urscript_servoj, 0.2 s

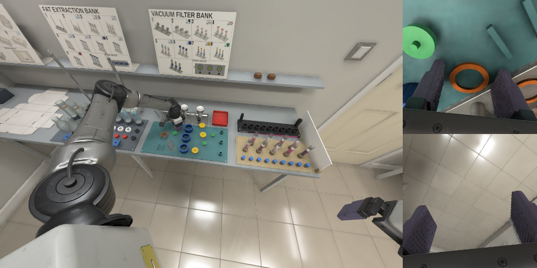R joints 105 37 -86 109 106 -98 74, 464 -138 1199, 0 0 -100, 0 -100 0, 94. L joints 70 76 -111 75 96 -50 -4, 397 632 802, 0 0 -100, 4 100 0, 60. Torso joints 375. Head 55 54. Camera 201 60 1514, 33 48 -81, 82 -57 0
servoj([1.8326, 0.6528, -1.4994, 1.9109, 1.8458, -1.7157, 1.2851]) # right
rq_move(0) # right
servoj([1.2186, 1.3302, -1.9318, 1.3169, 1.6736, -0.8657, -0.0763]) # left
rq_move(93) # left
set_torso([0.375])
set_head([0.9662, 0.9492])

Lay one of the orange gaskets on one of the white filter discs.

servoj([1.2109, 1.3241, -1.9308, 1.3066, 1.6832, -0.8621, -0.0874]) # left
